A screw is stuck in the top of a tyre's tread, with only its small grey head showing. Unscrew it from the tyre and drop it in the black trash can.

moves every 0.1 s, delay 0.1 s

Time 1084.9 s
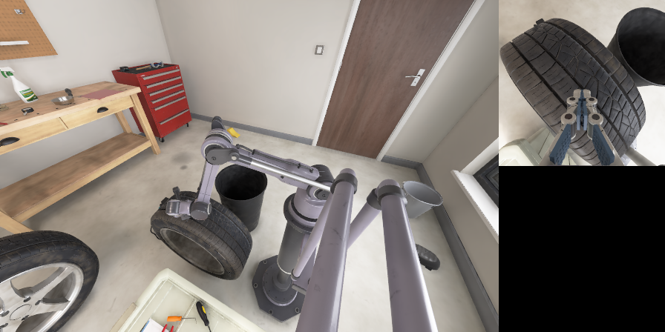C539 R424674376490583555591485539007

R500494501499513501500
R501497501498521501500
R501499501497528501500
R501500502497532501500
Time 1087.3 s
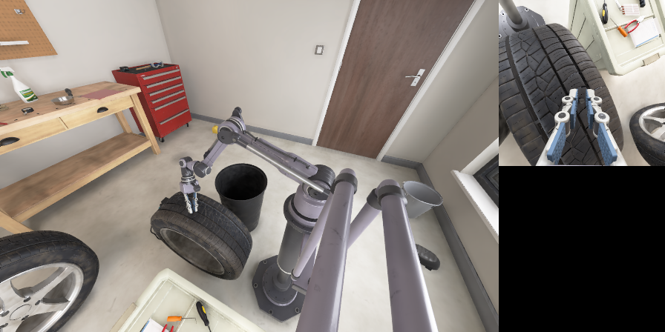C539 R427672376503588453422473444013

R500500498498528501500
R501501499498521501500
R500502500499513501500
R499502500499506500500
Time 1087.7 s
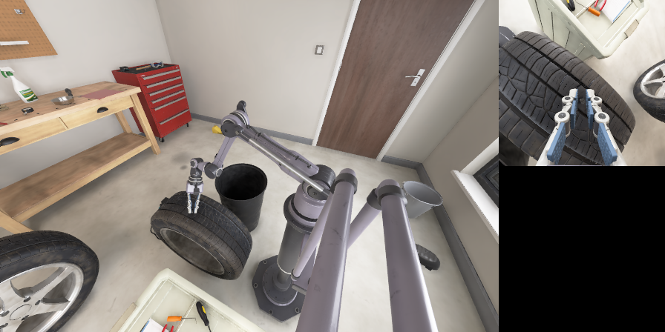C539 R428673375484587453407470477013

R500502500
R500502500500500500500
hold
R500500500
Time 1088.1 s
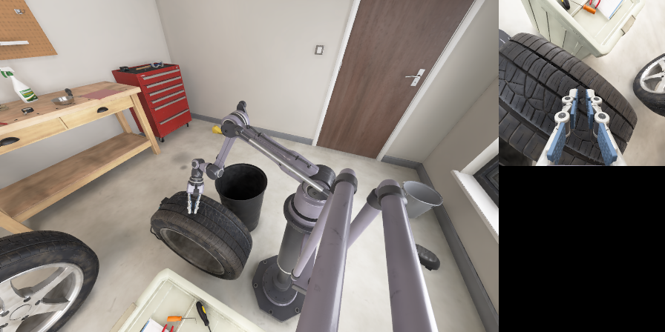C539 R427674375482586453407470480013

hold
R500500500500500500496
R499500501500501500500
R498500501500502500500
R499501499
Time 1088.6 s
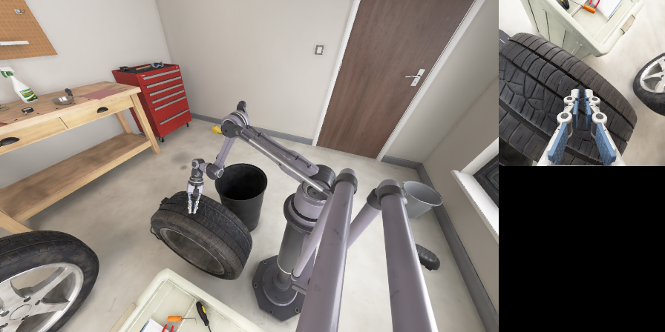C539 R427674375482586453406470481008

R501501498
hold
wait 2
R499500500
R498500501
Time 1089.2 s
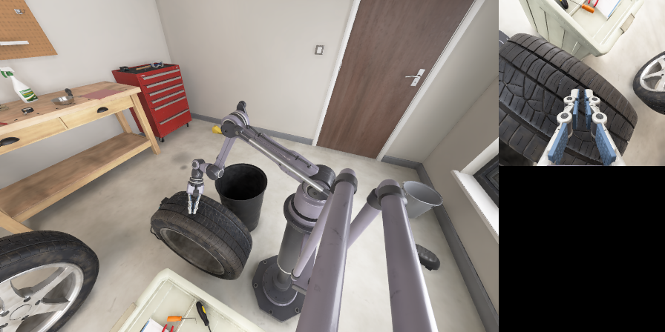C539 R427674375481586453406470482008

R500500500
R501501499
R501501498
hold
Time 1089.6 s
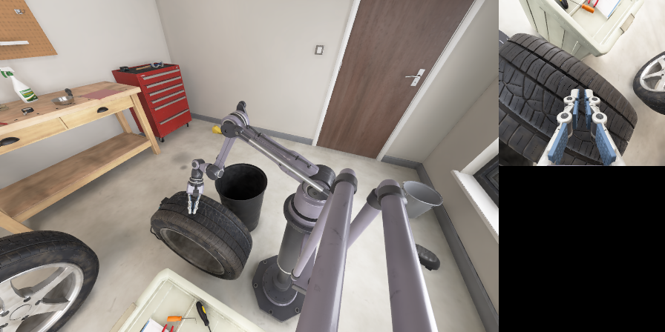C539 R427674375481586453406470482008

hold
hold
R499499502
R499499503
R500500501
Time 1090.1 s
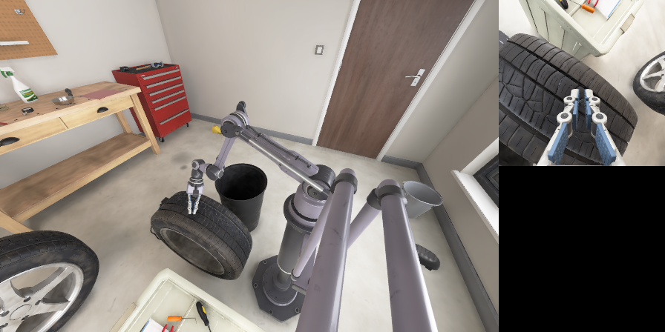C539 R427674375481586453406470482008

R501501499
R501501498
hold
hold
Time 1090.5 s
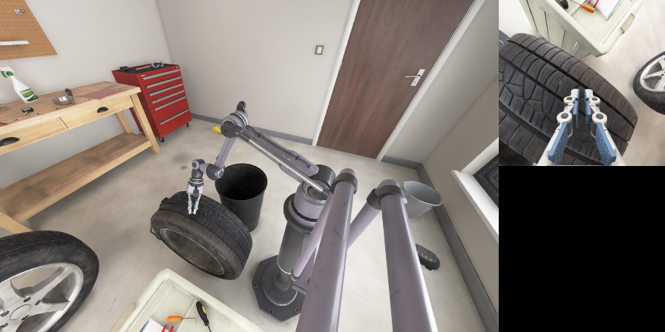C539 R427674375481586453406470482008

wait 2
R500501500
hold
R500502501
R500502501
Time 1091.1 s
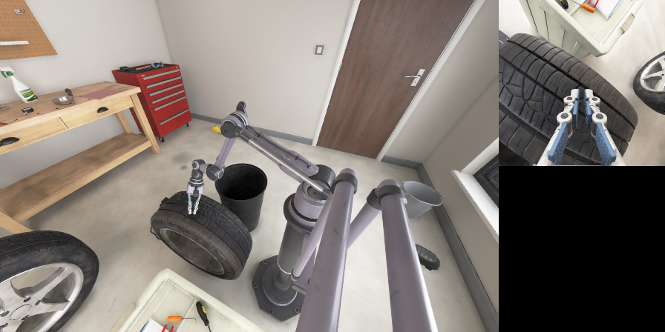C539 R427674375481586453406470482008

R500503501
R501504501
R501505502
hold
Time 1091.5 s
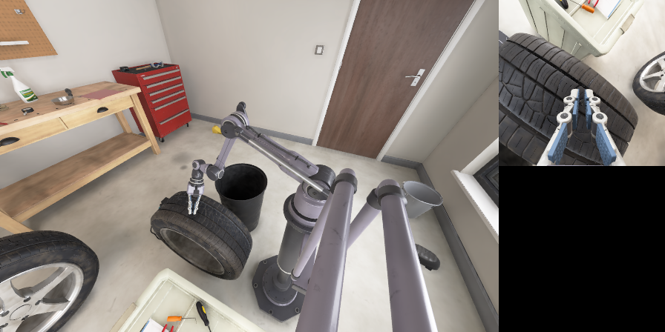C539 R427675375481586453407469482009

hold
R500501501
R500498501
R500497501
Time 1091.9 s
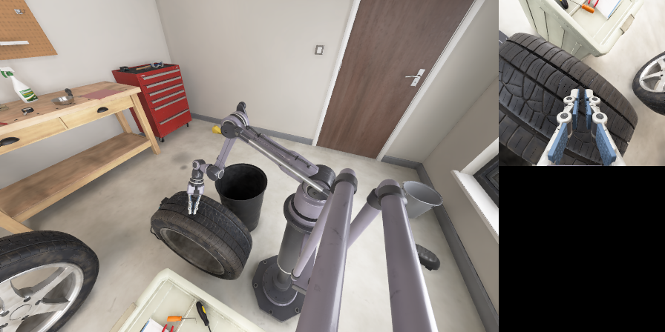C539 R427674375481586453407470482008

R498498502
R499500500
R501501498
hold
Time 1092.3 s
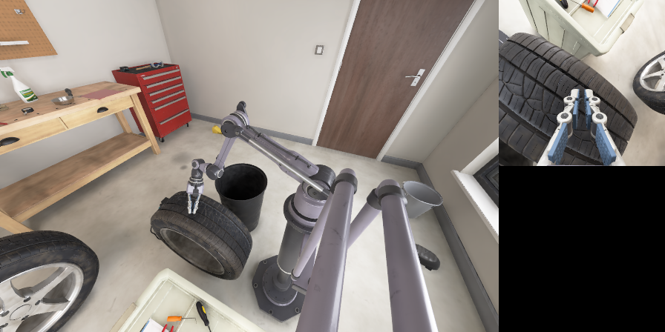C539 R427674375481586453406470482008

hold
hold
R499499501
hold
R500500500
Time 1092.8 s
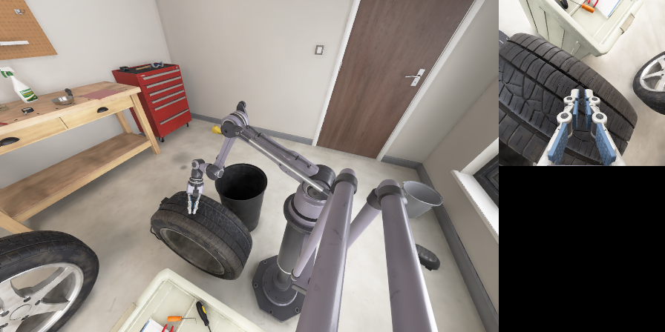C539 R427674375481586453406470482008

R501501499
hold
R500500499
hold
hold
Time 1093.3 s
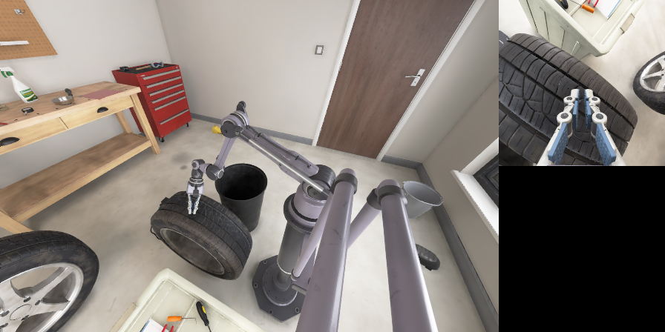C539 R427674375481586453406470482008

R500501500
hold
R500502500
hold
R500502501
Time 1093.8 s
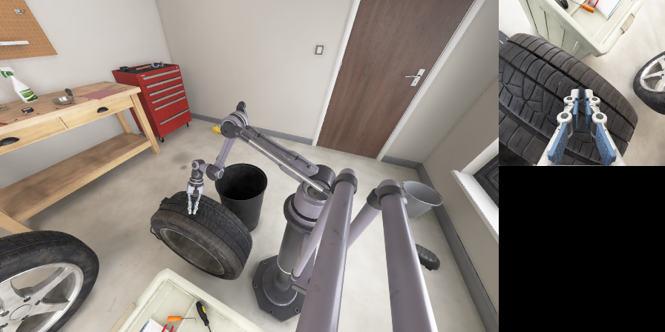C539 R427674375481586453406470482008

R501503501
R501504502
R501505502
hold
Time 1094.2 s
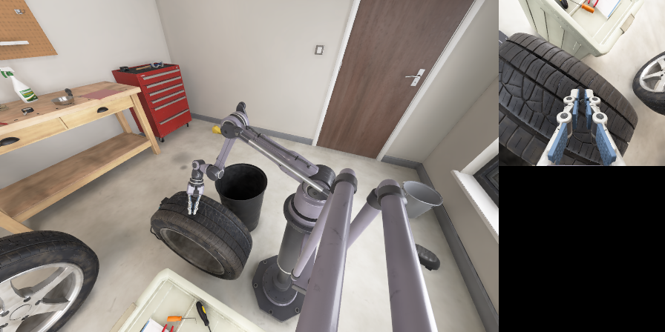C539 R427675375481586453407469482009

hold
R501500501
R501497501
R500497501
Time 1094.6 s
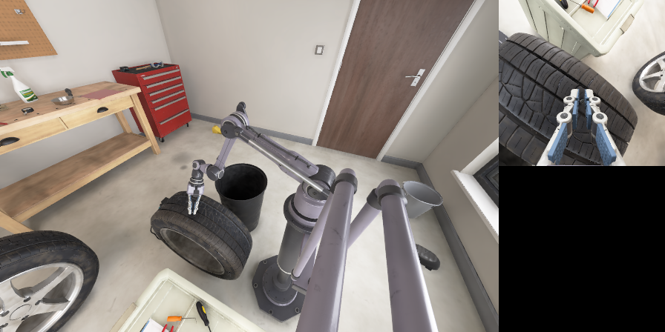C539 R427675375481586453407469482009

R498499501
R499500500
R501500499
hold
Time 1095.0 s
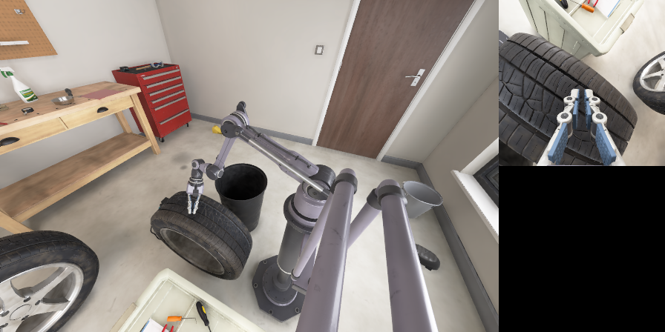C539 R427674375481586453406470482008

R501500499
hold
hold
R498500501
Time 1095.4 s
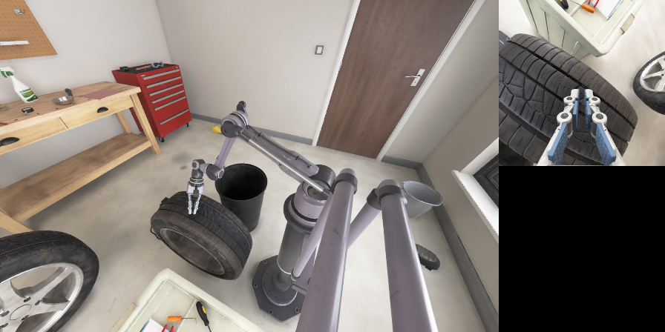C539 R427674375481586453406470482008

R498500502
hold
R501501499
hold
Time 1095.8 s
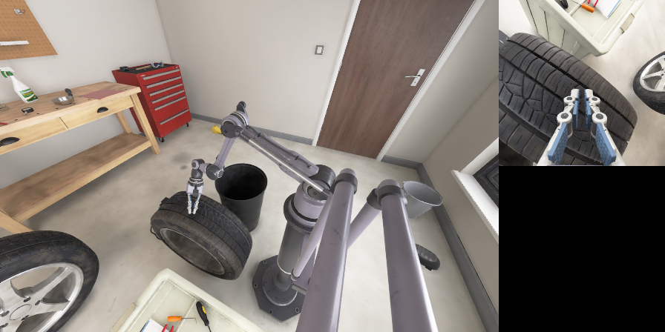C539 R427674375481586453406470482008

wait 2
R500501500
R500502500
R500502501
R501503501
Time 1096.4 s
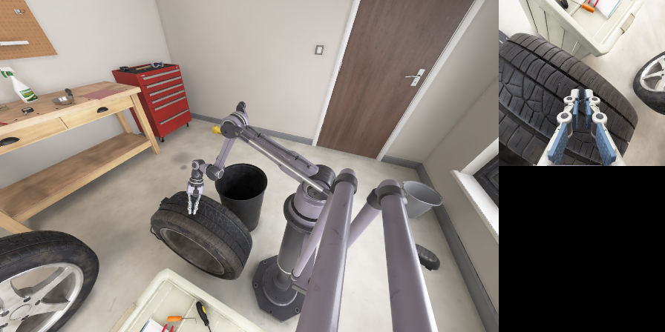C539 R427674375481586453406470482008

R501504502
R501505502
hold
hold
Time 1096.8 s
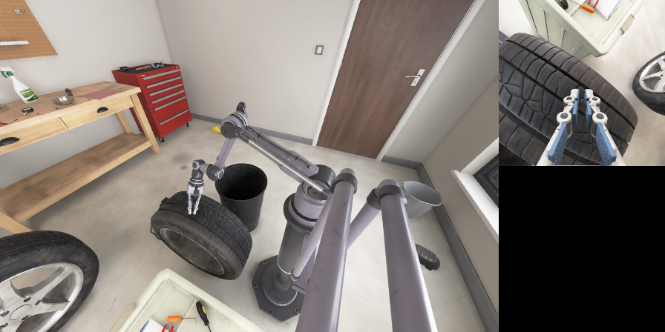C539 R427675375481586452407469482009

R501505502
R500506502501500499491
R500508502
R501510502
hold
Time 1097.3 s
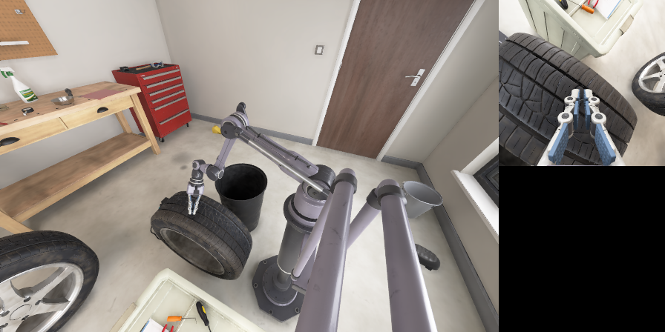C539 R427675375481586452407469482006

R500510502
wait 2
R501510502503493498500
R501510502503485498500
R501510502503482498500
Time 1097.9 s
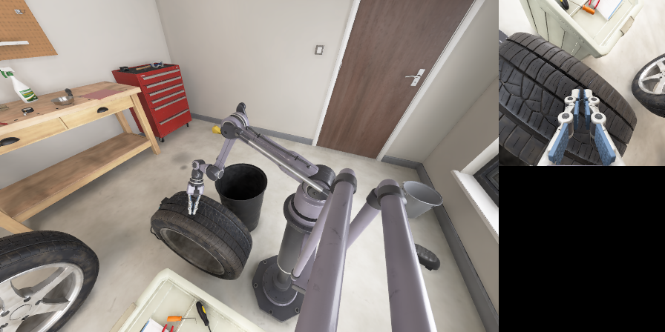C539 R427675375483586452408469478006

R500510502504481497500
R500510502504481497500
R500510502504483498500
R501510502503490499500
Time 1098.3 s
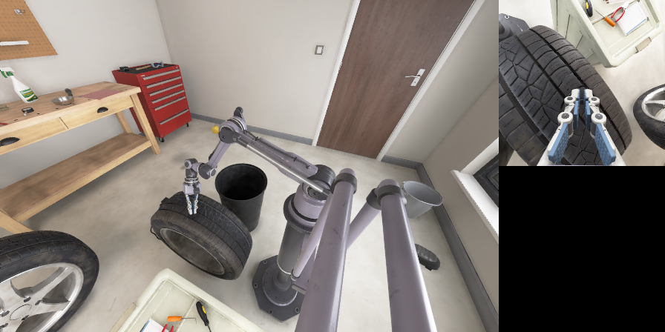C539 R427675375497587451415471455006

hold
R501510501502499499500
hold
R501510501502498499500
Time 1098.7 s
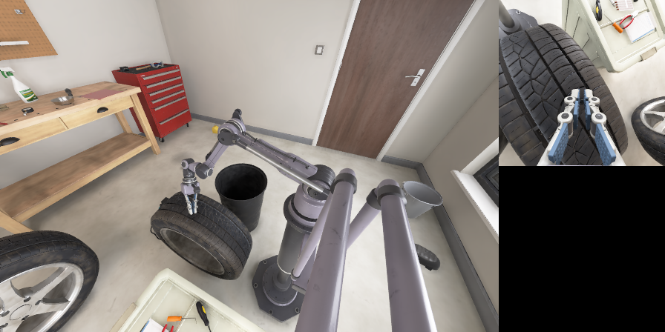C539 R427675375503588452421472445007

R501510502503492499500
R501509502503485498500
R501509503504482498500
R501509503504481499500
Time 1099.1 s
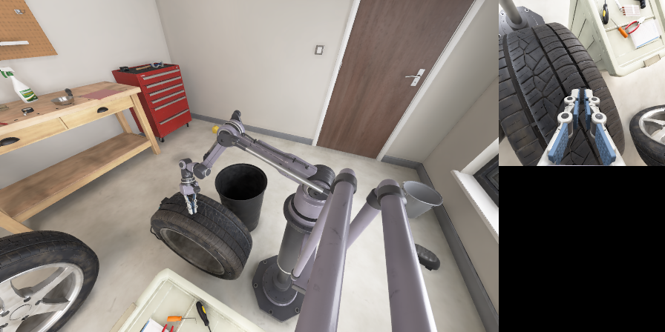C539 R427675376507588453426473438007

R500509503504481499500
R500509503504483499500
R500509503503490499500
R500509502502496500500
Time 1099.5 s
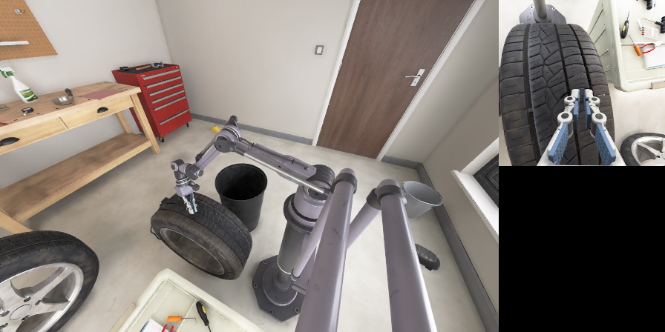C539 R427675376522589460448476418007

hold
R501509502
R501509502502499500500
R501509502503492499500
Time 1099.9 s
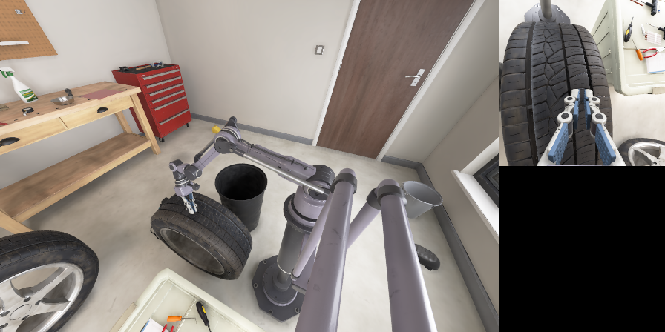C539 R427675376523589461451476416007

R501509503504485499500
R501509503504482499500
R500509503504483499500
R501509503503489499500
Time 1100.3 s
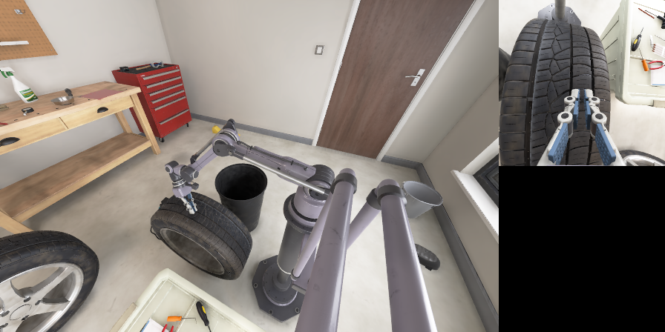C539 R427675376530590467467477408007

R501509503502496500500
hold
hold
R501505502502500500510
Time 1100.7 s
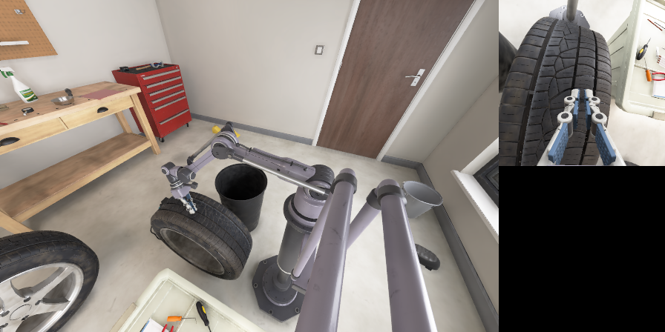C539 R426675376533590471476478405007

R500502501502500500506
R500499500
R500495499501501500500
R501495499500507500500
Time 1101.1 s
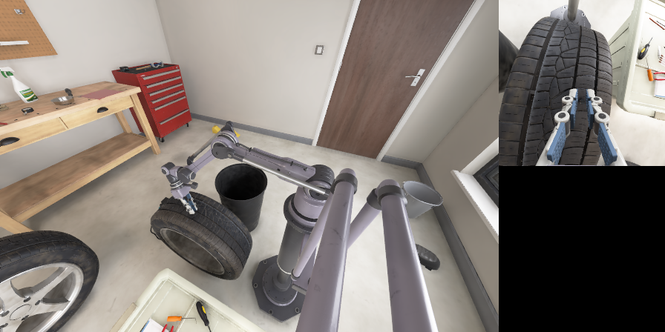C539 R427674377533590472476480405013

R501496499499513501500
R501498500498516501500
R501499500498517501500
R501500500498517501500
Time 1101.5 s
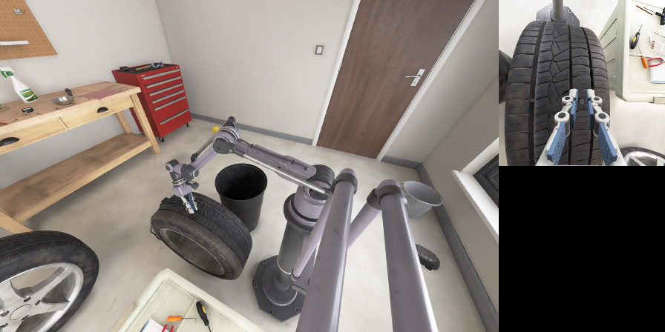C539 R427673376526590465458478412013

R502500500498517501500
R501500499498517501500
R501500499499516501500
R501501500499510501500
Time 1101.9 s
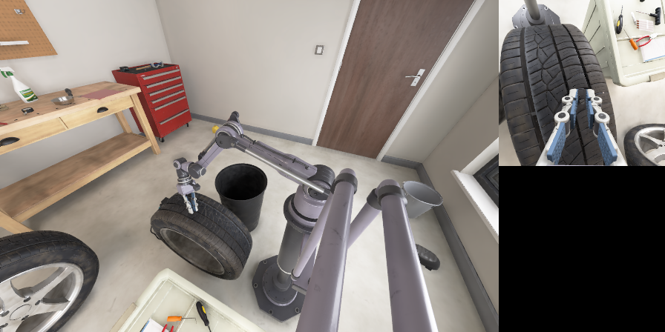C539 R427673376515589457437475426013

R500502500
hold
hold
hold
R499500501500501500496
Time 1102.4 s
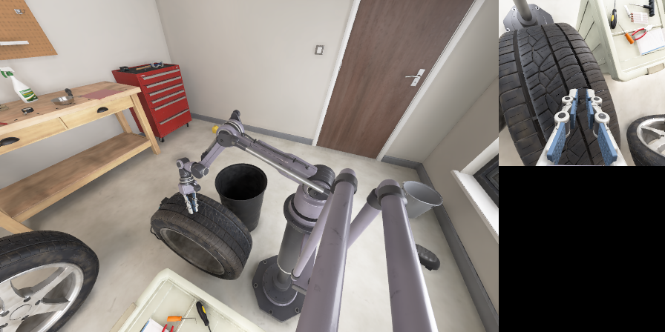C539 R427674376511589456433474430013

R498501501
R499501500500501500500
R501501498
hold
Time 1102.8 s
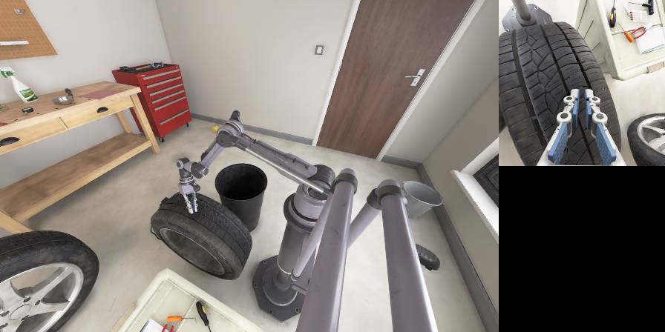C539 R427674376511589456432474431009

hold
hold
R499499501
R499499502
R500500501
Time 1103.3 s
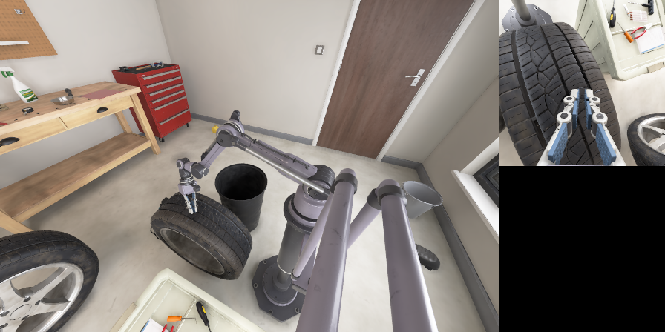C539 R427674376511589456432474431009

R501501499
hold
R500500499
hold
hold
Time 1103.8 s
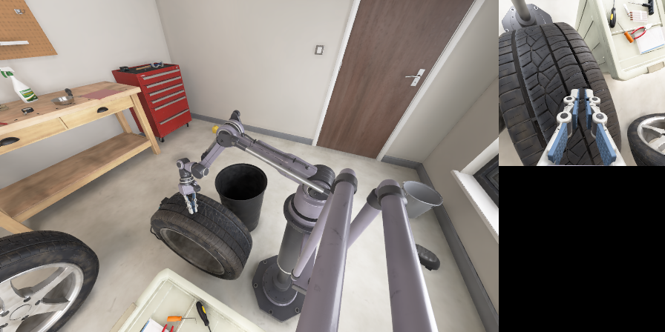C539 R427674376511589456432474431009

hold
R500501500
R500502500
R500502500
R500502501
R500503502
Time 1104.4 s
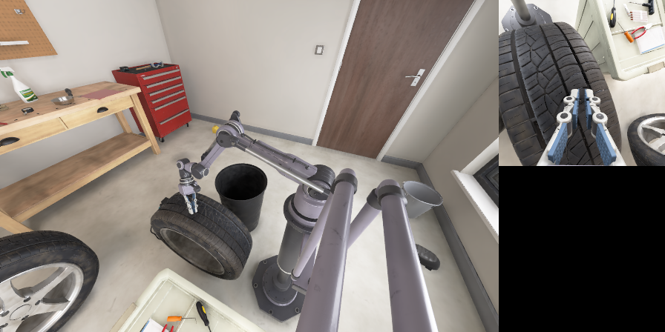C539 R427674376511589456432474431009

R500504502
R500504502
R500504503
hold
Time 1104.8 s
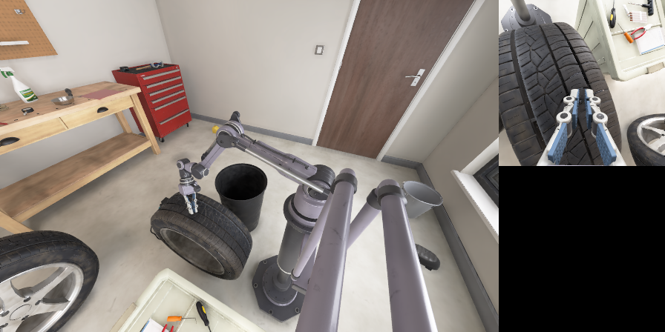C539 R427675376511589455432473431009

hold
R500500501501500500503
R500497501
R501497500
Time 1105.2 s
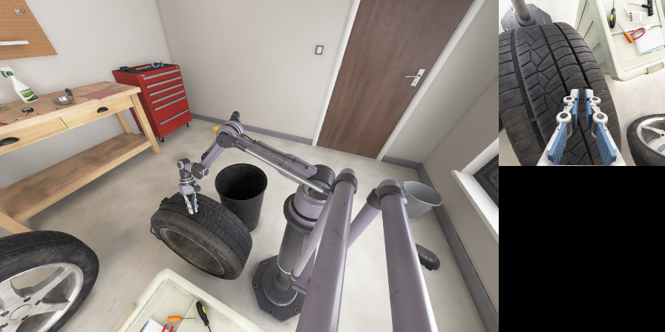C539 R427674376511589455433473431012

R500498500501501500496
hold
R500500500
hold
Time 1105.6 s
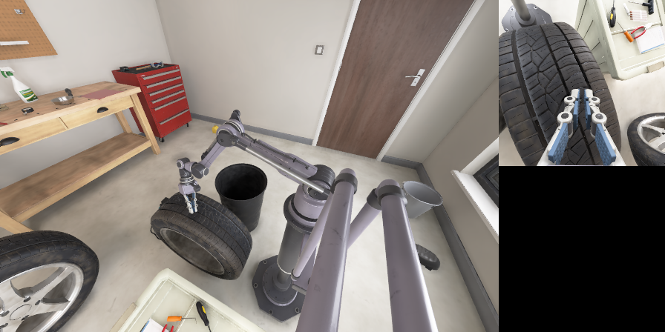C539 R427674376510589456432474431007

hold
R499500501
hold
hold
R501501498
